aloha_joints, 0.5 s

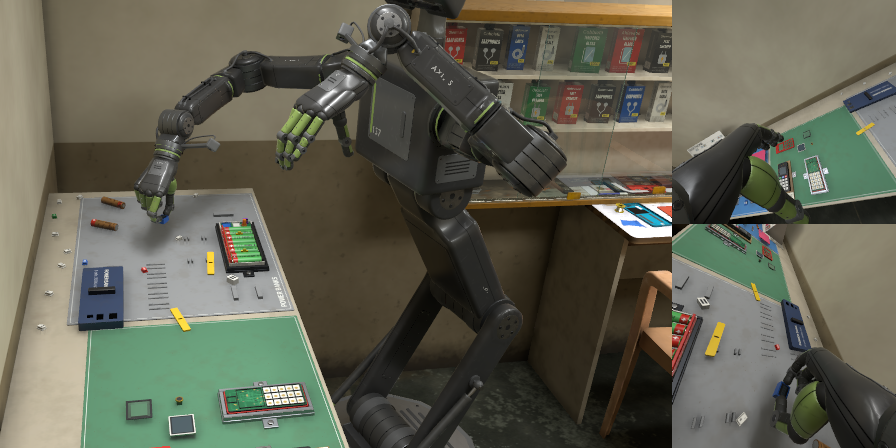R joints 75 57 -91 92 89 -41 -13, 531 -241 64, 0 -1 -100, 71 70 0, 9, tips 18 30 107, 18 62 108, 7 45 63, -10 43 56, -22 41 51. L joints 112 66 -70 108 86 -97 41, 446 311 412, 0 0 -100, -100 0 0, 96, tips 15 12 123, 21 -106 124, 4 -106 125, -13 -107 122, -28 -104 102. Torso joints 472. Base. Camera 1004 1334 840, -46 -78 -43, -88 48 7
[1.950, 1.151, -1.229, 1.882, 1.499, -1.696, 0.711, 1.00, 0.015, 0.012, 0.123, 0.021, -0.106, 0.124, 0.004, -0.106, 0.125, -0.013, -0.107, 0.122, -0.028, -0.104, 0.102, 1.306, 0.997, -1.580, 1.607, 1.547, -0.710, -0.228, 0.09, 0.018, 0.030, 0.107, 0.018, 0.062, 0.108, 0.007, 0.045, 0.063, -0.010, 0.043, 0.056, -0.022, 0.041, 0.051, 0.472, 0.000, 0.000, 0.000]

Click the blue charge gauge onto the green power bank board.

[1.951, 1.145, -1.229, 1.882, 1.498, -1.697, 0.715, 1.00, 0.015, 0.012, 0.123, 0.021, -0.106, 0.124, 0.004, -0.106, 0.125, -0.013, -0.107, 0.122, -0.028, -0.104, 0.102, 1.303, 0.999, -1.579, 1.602, 1.554, -0.708, -0.237, 0.00, 0.018, 0.034, 0.104, 0.019, 0.056, 0.105, 0.007, 0.045, 0.063, -0.010, 0.043, 0.056, -0.021, 0.041, 0.051, 0.472, 0.012, 0.132, -0.142]
